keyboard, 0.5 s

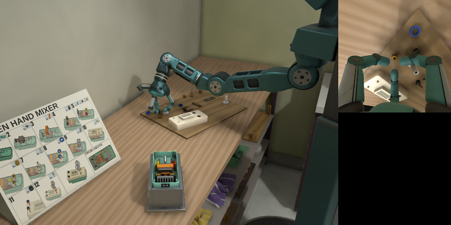R -53 657 1324, 0 100 0, 60 0 80, 26, tips 0 -21 137, 18 11 137, -19 11 136. Base. Camera 702, -1 45 89, 100 1 0

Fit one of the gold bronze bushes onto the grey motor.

> f13
